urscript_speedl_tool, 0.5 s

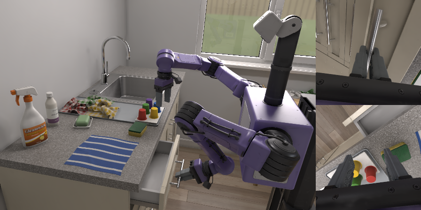R 45 483 1122, 0 100 0, -58 0 -81, 60. L 127 761 912, -85 50 18, -49 -87 10, 12. Base. Camera 1555, 2 41 91, 100 -4 0

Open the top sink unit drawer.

speedl(in_tool([0.000, 0.000, 0.000, 0.00, 0.00, 0.00]), a=5) # right
rq_move(94) # right
speedl(in_tool([-0.001, -0.012, -0.021, 0.00, 0.00, 0.00]), a=5) # left
rq_move(255) # left
set_base([0.000, 0.000, 0.000])
